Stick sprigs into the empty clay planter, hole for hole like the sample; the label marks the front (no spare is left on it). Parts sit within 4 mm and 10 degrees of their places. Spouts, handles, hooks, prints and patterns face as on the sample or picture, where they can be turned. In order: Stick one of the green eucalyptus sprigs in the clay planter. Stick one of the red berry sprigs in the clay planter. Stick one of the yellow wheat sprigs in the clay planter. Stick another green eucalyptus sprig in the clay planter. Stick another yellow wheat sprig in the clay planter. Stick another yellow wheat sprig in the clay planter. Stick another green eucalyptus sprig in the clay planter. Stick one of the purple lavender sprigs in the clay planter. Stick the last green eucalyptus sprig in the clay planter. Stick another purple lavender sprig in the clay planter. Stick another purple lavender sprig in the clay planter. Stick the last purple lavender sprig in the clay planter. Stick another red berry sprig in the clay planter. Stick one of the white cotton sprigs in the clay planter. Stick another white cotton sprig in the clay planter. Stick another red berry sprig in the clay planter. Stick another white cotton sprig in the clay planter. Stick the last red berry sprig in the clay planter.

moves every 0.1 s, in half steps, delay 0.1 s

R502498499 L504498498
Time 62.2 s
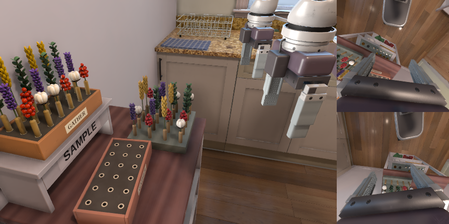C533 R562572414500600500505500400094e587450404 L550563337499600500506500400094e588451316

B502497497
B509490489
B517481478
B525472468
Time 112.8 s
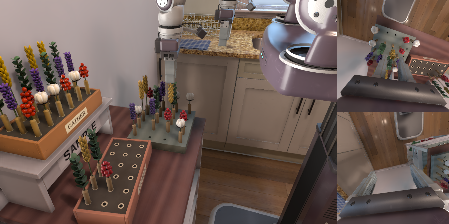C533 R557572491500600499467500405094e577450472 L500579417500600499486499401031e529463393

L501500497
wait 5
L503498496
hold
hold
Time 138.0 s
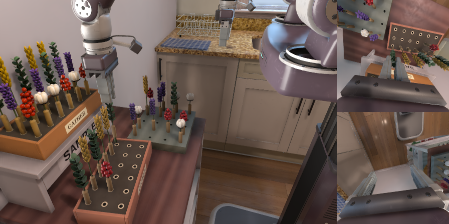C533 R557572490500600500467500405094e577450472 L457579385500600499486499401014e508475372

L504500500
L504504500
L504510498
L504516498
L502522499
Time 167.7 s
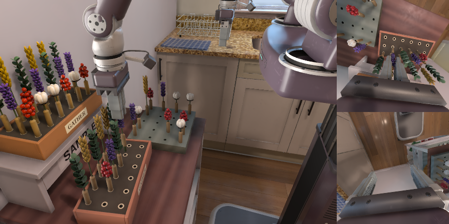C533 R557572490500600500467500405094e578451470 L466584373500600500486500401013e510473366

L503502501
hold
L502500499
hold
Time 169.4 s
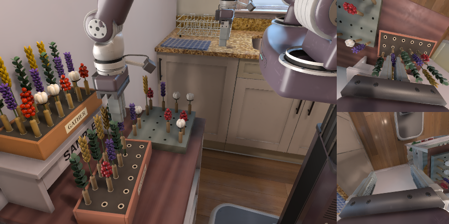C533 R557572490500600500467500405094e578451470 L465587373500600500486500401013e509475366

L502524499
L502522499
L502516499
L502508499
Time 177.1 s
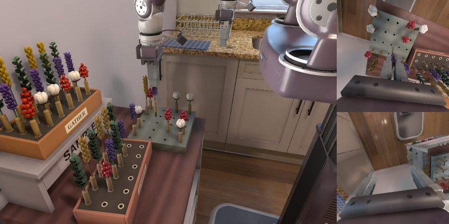C533 R557572490500600499467500405094e578451470 L485583415500600500486501401012e522472392

L458494407
L455496408
L452498412
L454500425
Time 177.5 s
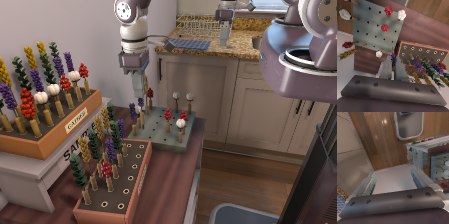C533 R557572490500600499467500405094e578451471 L476582395500600500486500401012e516471380

L459502438
L471504459
L484508475
L493508488
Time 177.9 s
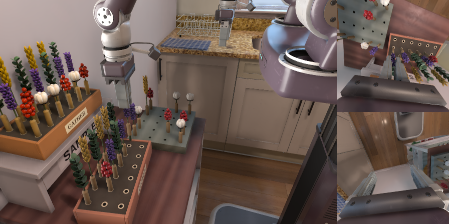C533 R557572490500600500467500405094e578451470 L468583384500600500486500401012e512473373

L500508496
L502506499
hold
hold
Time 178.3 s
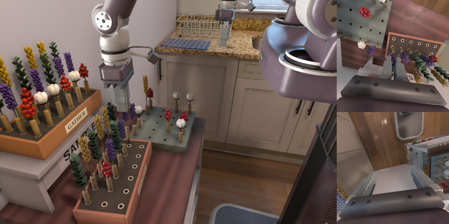C533 R557572490500600499467500405094e578451470 L467585383500600499486499401012e511474372

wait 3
L502500499
hold
hold
L503498501
hold
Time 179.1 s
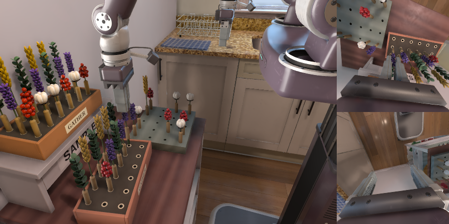C533 R557572490500600499467500405094e578451470 L467585383500600499486499401012e510475372

hold
L501500502
L500502504
L501508502
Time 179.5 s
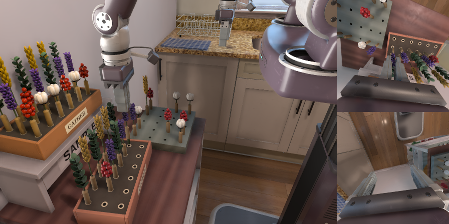C533 R557572490500600500467500405094e578451470 L467585383500600499486499401012e510475373

L502516499
L502522499
L502524499
L502520499
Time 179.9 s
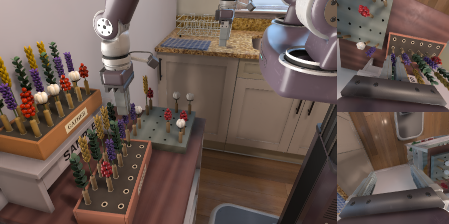C533 R557572490500600499467500405094e578451470 L467589384500600499486499401012e509477373

L502514499
L502508499
L502504499
L502502499
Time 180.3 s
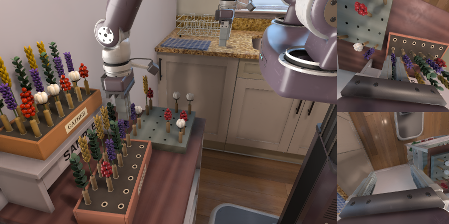C533 R557572490500600500467500405094e578451470 L467593384500600499486499401012e508480373

hold
hold
L502500499502500499517
hold
hold
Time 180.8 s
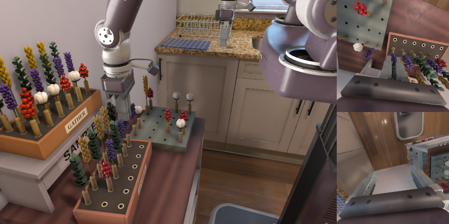C533 R557572490500600499467500405094e578451470 L467593384500600500486500401015e507480373

hold
hold
hold
L502482499
L503462501
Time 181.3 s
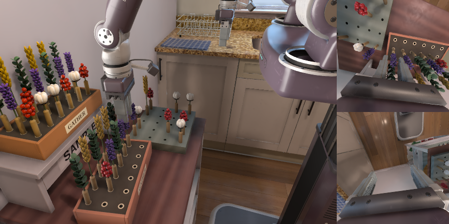C533 R557572490500600499467500405094e578451470 L467592384500600500486500401029e508479373

L503442510
L505434522
L510458547
L511494567500500500500
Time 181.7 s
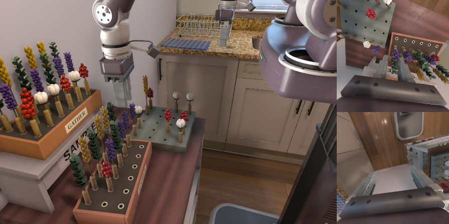C533 R557572490500600500467500405094e578451470 L467581388500600500486500401029e512473374

L510520565
L507530551
L506526531
L506518515
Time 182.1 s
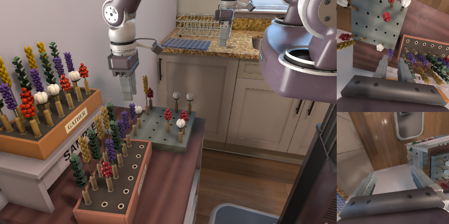C533 R557572491500600499467500405094e578451470 L469585401500600500486500401029e512476382

L505514504
L503510501
L502506499
hold
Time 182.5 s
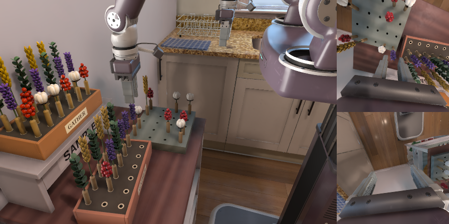C533 R557572490500600500467500405094e578451470 L470588402500600500486500401029e511478383

hold
hold
hold
L501516497
L500532496
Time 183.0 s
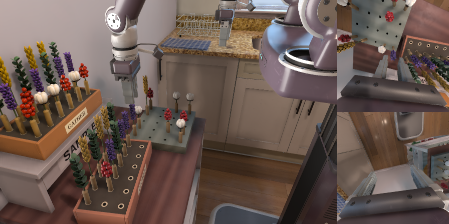C533 R557572490500600499467500405094e578451470 L470589402500600500486500401029e511479383

L500536496
L501530497
L502518499
L504508498
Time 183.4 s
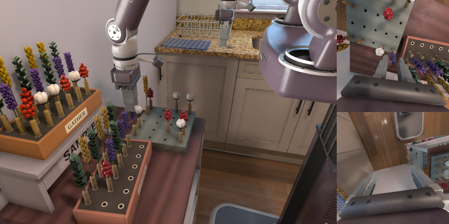C533 R557572490500600499467500405094e578451470 L469596402500600500486500401029e509484384

hold
hold
L502498499500500500481
hold
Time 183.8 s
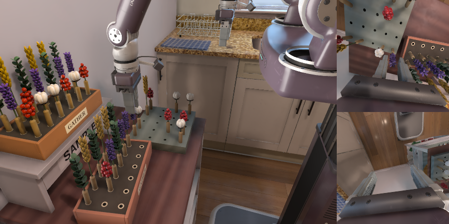C533 R557572490500600499467500405094e578451470 L469597402500600500486500401029e508485384

hold
hold
hold
hold
L502486499
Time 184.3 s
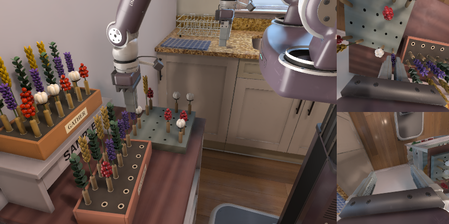C533 R557572490500600499467500405094e578451470 L469597402500600500486500401013e508485384

L502472499
L502456499
L506444494
L526448472
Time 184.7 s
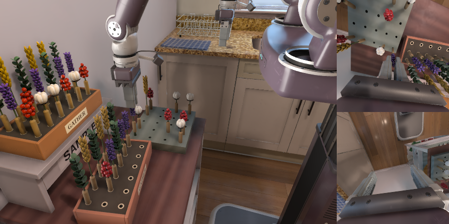C533 R557572490500600499467500405094e578451470 L469592402500600500486500401013e510481384

L546462446
L558476427
L560486417
L551492411
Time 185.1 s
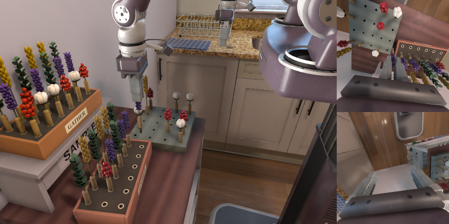C533 R557572491500600499467500405094e578451470 L477583392500600500486500401013e516470377

Re502500499 L542494406e509472450
L529496402
L514498399
L496498400
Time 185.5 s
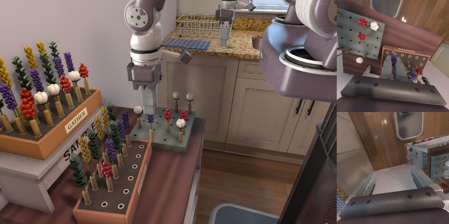C533 R557572490500600499467500405094e578451470 L486582372500600501486501401013e519464366

L479498402
L459500408
L444500414498500501500
L434502420
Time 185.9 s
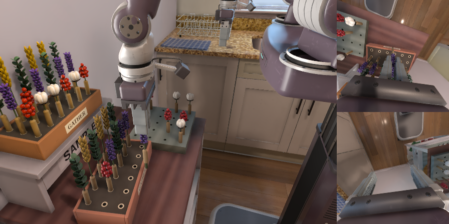C533 R557572490500600499467500405094e578451470 L481582351500600501486501401013e517465353

L428502430
L433504443
L441504455
L458506468
